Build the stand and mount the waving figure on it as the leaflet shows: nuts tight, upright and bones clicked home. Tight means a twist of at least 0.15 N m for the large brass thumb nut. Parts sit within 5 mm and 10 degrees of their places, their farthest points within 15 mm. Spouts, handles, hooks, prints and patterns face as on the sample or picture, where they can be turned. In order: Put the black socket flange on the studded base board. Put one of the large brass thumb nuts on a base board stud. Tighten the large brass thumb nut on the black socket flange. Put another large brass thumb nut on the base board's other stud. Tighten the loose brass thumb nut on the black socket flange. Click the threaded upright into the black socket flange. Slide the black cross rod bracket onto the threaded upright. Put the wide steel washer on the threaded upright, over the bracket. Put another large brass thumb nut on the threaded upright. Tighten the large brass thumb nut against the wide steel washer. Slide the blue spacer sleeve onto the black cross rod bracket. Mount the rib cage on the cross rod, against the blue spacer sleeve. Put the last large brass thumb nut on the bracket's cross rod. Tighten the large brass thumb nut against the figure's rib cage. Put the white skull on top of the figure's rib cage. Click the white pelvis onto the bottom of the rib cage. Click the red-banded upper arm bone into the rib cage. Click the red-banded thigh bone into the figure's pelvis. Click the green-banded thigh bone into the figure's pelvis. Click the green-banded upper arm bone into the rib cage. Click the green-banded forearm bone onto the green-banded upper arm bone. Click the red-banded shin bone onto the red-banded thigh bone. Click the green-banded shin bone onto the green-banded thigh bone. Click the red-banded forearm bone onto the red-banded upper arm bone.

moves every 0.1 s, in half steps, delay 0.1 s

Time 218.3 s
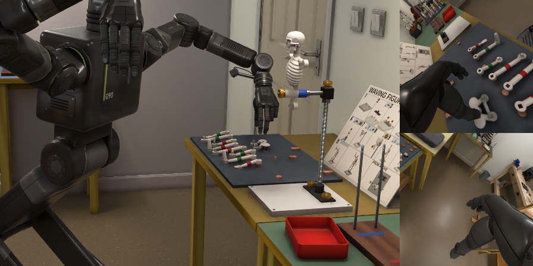C514 R465545550500600500510500401096t515488623i521606624m504606625r487607622l472604602e393533566 L548633789498600500487500599080t515501624i524406625m506406625r490460566l478461560e481553819

L491538524
L494532510
hold
L500504498
hold
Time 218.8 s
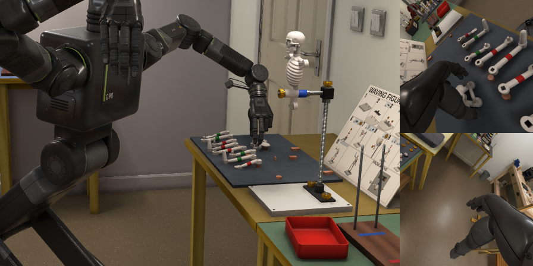C514 R465544550500600500510500401096t515488623i521606624m504606625r487607622l472604602e393533566 L546642794499600500487500599080t515501624i524406625m506406625r490460566l478461560e482555819

hold
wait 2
L501498496
hold
hold
L500498498
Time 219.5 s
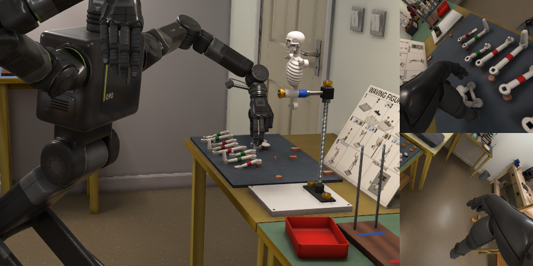C514 R465544550500600500510500401096t515488623i521606624m504606625r487607622l472604602e393533566 L546642793499600500487500599080t515501624i524406625m506406625r490460566l478461560e482555819

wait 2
L500512500
L500524498t500498500i500502500m500502500
L500530498t500495500r500500499l500500499
L500526498t500499500i500501500m500501500r500500499l501500500
L500518500r500501500
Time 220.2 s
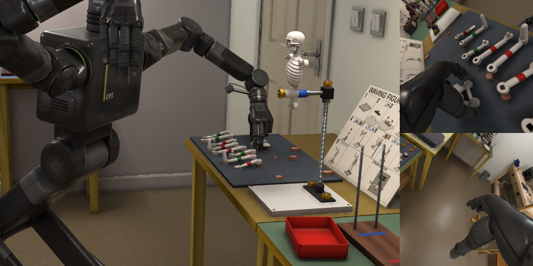C514 R465545550500600500510500401096t515488623i521606624m504606625r487607622l472604602e393533566 L546647793499600500487500599076t515498624i523407625m506407625r490460566l479461559e483558818

Lr500500501
hold
Lt500497500i500503500m500503500
Lt500492500i500508500m500508500
Lt500488500i500512500m500512500
L500498498t500489500i500512500m500512500
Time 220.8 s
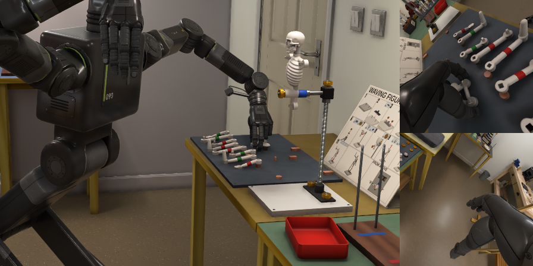C514 R465544550500600500510500401096t515488623i521606624m504606625r487607622l472604602e393533566 L546648793499600500487500599064t515493624i524415625m506414625r490460567l479461560e484558818

Lt500498500i501500500m500501500r500500499
Lt501490500i500501500m500503499r500500498l500499498
Lt501481499i499505500m500506499r500500497l500500497
Lt501479498i499508499m500509498r500500497
Lt501479498i499511499m500512498r500500497l501500497
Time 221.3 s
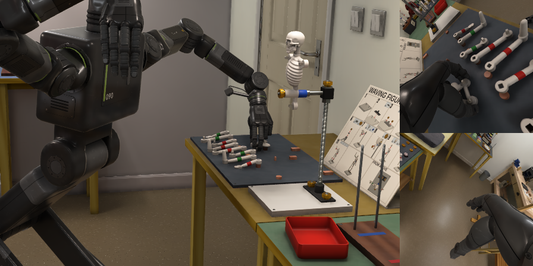C514 R465544550500600500510500401096t515488623i521606624m504606625r487607622l472604602e393533566 L546648793499600500487500599060t515490625i524416625m506414625r490460564l479461557e484558818

Lm500513498r500500497
Lr500500497l501499498
Lr500500497l500500498
hold
L500494498r500499497l500500498
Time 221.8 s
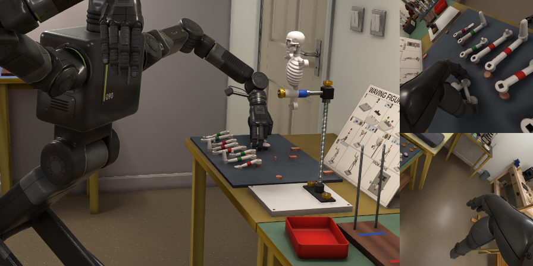C514 R465544550500600500510500401096t515488623i521606624m504606625r487607622l472604602e393533566 L546648793499600500487500599060t515491625i525417625m506415625r491460559l479461554e484558818

L502478498
L503462493502500498500
L509454465506502490500t500479497i498510499r499499499l500499499
L518454431510504481500
L524456403515504476500
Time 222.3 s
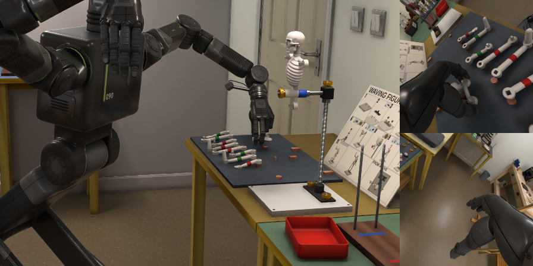C514 R465544551500600500510500401096t515488623i521606624m504606625r487607622l472604602e393533566 L549640786505600504489496599060t515491624i524417625m506415625r490459557l479460552e481554819

L528460385515504474500r500499499l500499499
L526464376514504472500
L524468374512504471500
L521470372512504469500
L519472373512504469500
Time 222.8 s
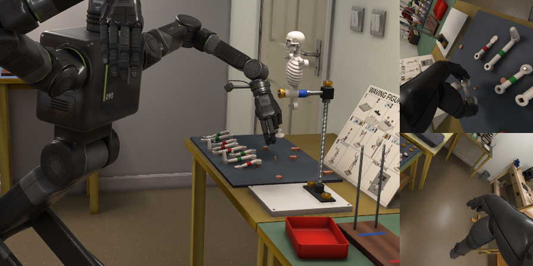C514 R465545550500600500510500401096t515488623i521606624m504606625r487607622l472604602e393533566 L556631756530594516490486599060t515491624i524417625m506415625r490458556l478459551e485557818

L518472375509504467500
L516474376509502465500
L514474376509502465500
L511474375508500463500e573606431
L509472375508500461500
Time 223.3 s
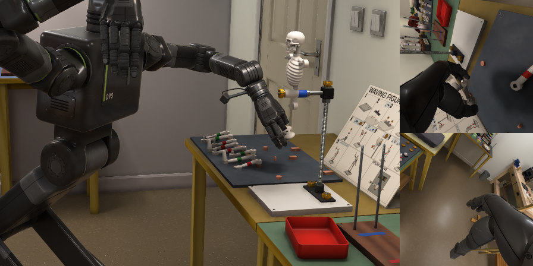C514 R465545550500600500510500401096t515488623i521606624m504606625r487607622l472604602e393533566 L560624723556580522488481598059t515491624i524417625m506415625r490458556l478459551e501582807

L504472376507500457500
L497472382505502458500
L489470384505502456500
L481466387504500454500
L474464393503500450500
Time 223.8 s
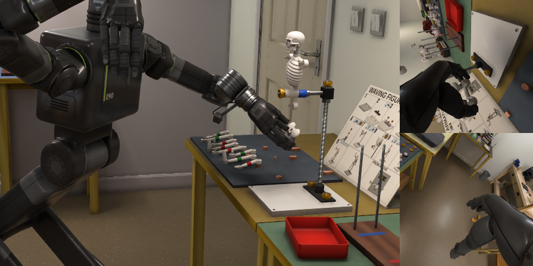C514 R465545550500600500510500401096t515488623i521606624m504606625r487607622l472604602e393533566 L559616692582552525481483597059t515491624i524417625m506415625r490458556l478459551e515603778

L468456403501502449500
L465452416499502449500
L467444432496502452500
L472442447496502456500t502479498m501512498r500499500
L482444463496502462500e509498459
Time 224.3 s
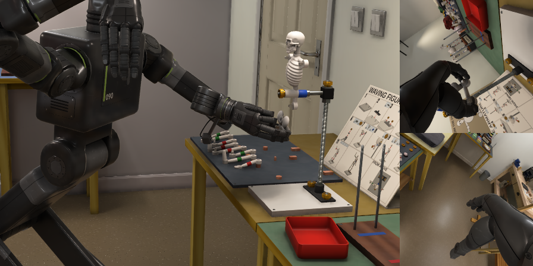C514 R465545550500600500510500401096t515488623i521606624m504606625r487607622l472604602e393533566 L551602671596513524477493597060t515491624i524417625m506415625r490458556l478459551e517612755

L492454475495500468500
L508468490495500479500
L519486502
L518494506
hold
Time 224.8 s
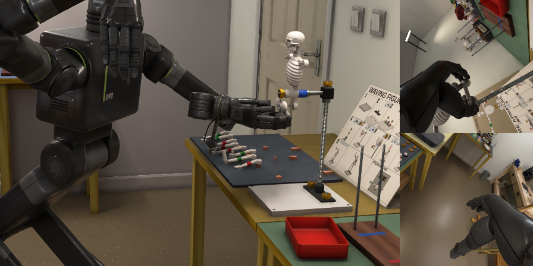C514 R465545550500600500510500401096t515488623i521606624m504606625r487607622l472604602e393533566 L553595668597499523477500597060t515491624i524417625m506415625r490457556l478459551e519611753

hold
L498498502500500498500
hold
hold
L500498502
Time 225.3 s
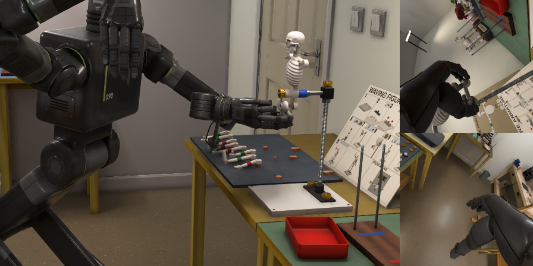C514 R465545550500600500510500401096t515488623i521606624m504606625r487607622l472604602e393533566 L553595668597498523477500597060t515491624i524417625m506415625r490457556l478459551e519611753

hold
L499498504
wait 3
L501498504
L503498503
L505498505
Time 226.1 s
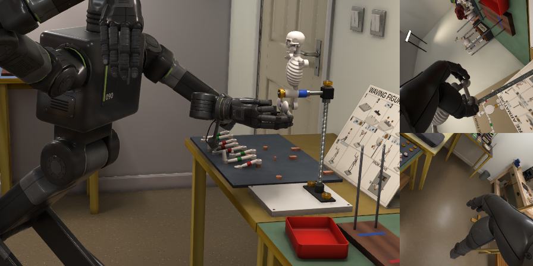C514 R465545550500600500510500401096t515488623i521606624m504606625r487607622l472604602e393533566 L554595668597498523477500597060t515491624i524417625m506415625r490457556l478459551e519611753

L509498504
L511498506
L511498506
L510498506
L511498504
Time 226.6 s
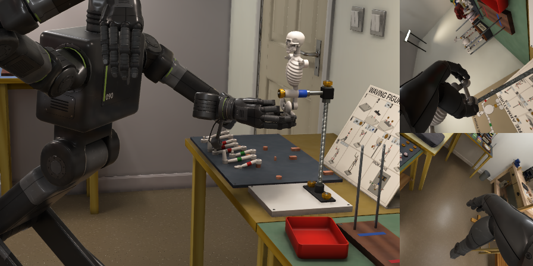C514 R465545550500600500510500401096t515488623i521606624m504606625r487607622l472604602e393533566 L556595669597498523477500597060t515491624i524417625m506415625r490457556l478459551e519610755

L511498506
L511498506502500500500
L510498506
hold
L505498503
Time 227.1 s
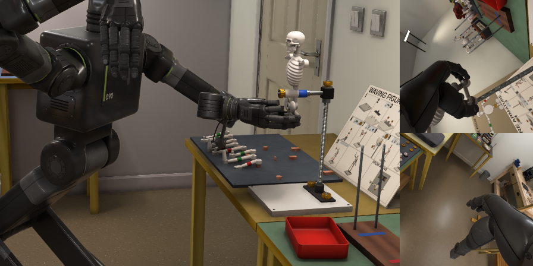C514 R465545550500600500510500401096t515488623i521606624m504606625r487607622l472604602e393533566 L558595669597498523477499597060t515491624i524417625m506415625r490457556l478459551e519609756

hold
hold
L500498502
hold
hold
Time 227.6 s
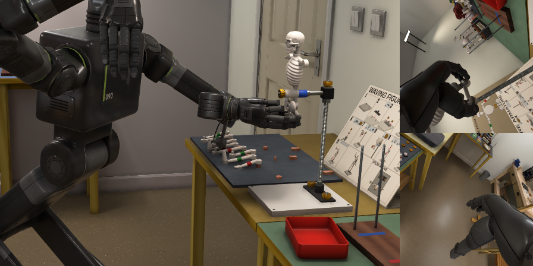C514 R465545550500600500510500401096t515488623i521606624m504606625r487607622l472604602e393533566 L558595669597498523477499597060t516491624i524417625m506415625r490457556l478459551e519609756

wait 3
Lt500484499i498507500m501508499
Lt500495500i499502500m500503500
Lt500501500i500499500m500499500
Lt500501500i500499500m500499500
Lt500501500i500498500m500498500
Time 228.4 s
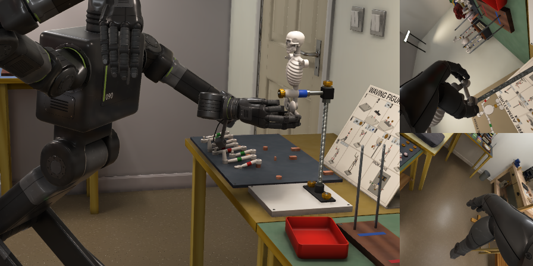C514 R465545550500600500510500401096t515488623i521606624m504606625r487607622l472604602e393533566 L559595669597498523477499597063t515493624i524416625m506414625r490457556l478459551e519609756

Lt500502500i500498500m500498500
Lt500505500i500493500m500494500r500501501l500501501
Lr500500503l501502503
Lm500498500r500501504l501502505
hold
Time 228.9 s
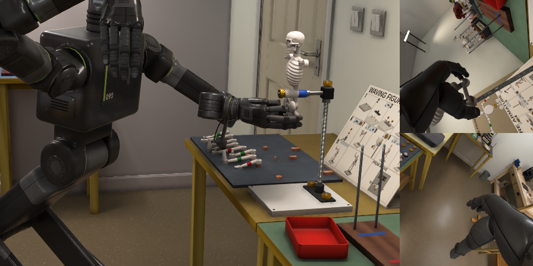C514 R465545550500600500510500401096t515488623i521606624m504606625r487607622l472604602e393533566 L559594669597498523477499597074t515498624i524409625m506408625r490458559l479461554e519609756

L497498503t500501500i499498500m500499500r500503504
L486498501r500502504l500500502
L473498498t500497500i500504500m500503500r500501505l500500504
L466492493t500491500i500510500m500509500
L468484495498500502500t500488500i500512500m500512500
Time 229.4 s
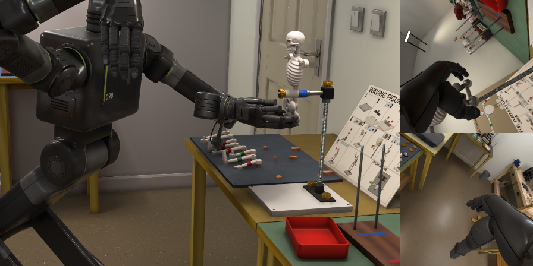C514 R465545550500600500510500401096t515488623i521606624m504606625r487607622l472604602e393533566 L554594668597498523477499597068t516495625i524412625m506412625r490460566l479461559e519611754

L476474495t500498500i500501500m500501500
L485468497500500502500t500491500i500504500m500504500r500500498l500500499
L494466499500502502500t499497500m500503500r499500500l501500500
L500468502
L503480503t500495499i500504500m500504499
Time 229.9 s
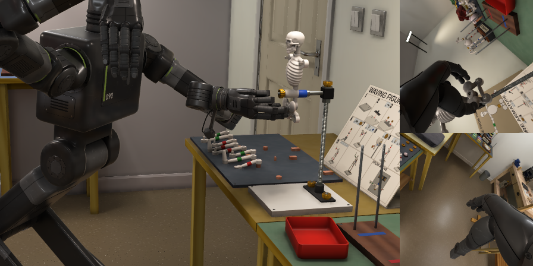C514 R465545550500600500510500401096t515488623i521606624m504606625r487607622l472604602e393533566 L551587667598500522478499598051t515486625i524420625m506420625r490460566l479461559e520609750

Lt500500499i500501500m500501500
L498498502t500501500r501500500
Lt500500501i500501500m500501500
Lt500495500i500503500m500502500l500500499
Lt500499500i500501500l499500500
Ll499500500
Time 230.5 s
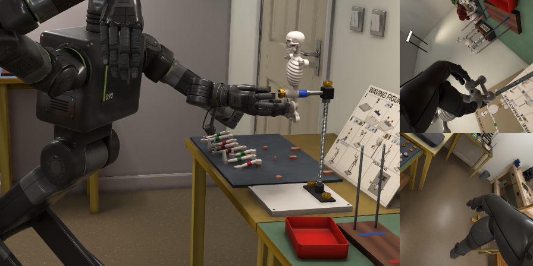C514 R465545550500600500510500401096t515488623i521606624m504606625r487607622l472604602e393533566 L551586667598500522478499598044t515482624i524423625m506422625r491460566l479461559e521609749

Lt500502500l500500501
Ll501500500
hold
L501498504
L511498506
L520498508
L516498507
hold
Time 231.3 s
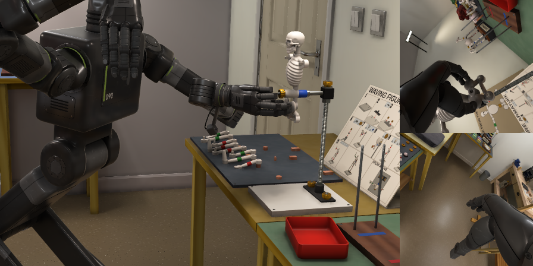C514 R465545550500600500510500401096t515488623i521606624m504606625r487607622l472604602e393533566 L553586667598500522478499598047t515485624i524423625m506423625r491460566l479461560e521608751

L510498506t500499500
Lm501499501
hold
Lt500498500
Lm500499501
L511500506
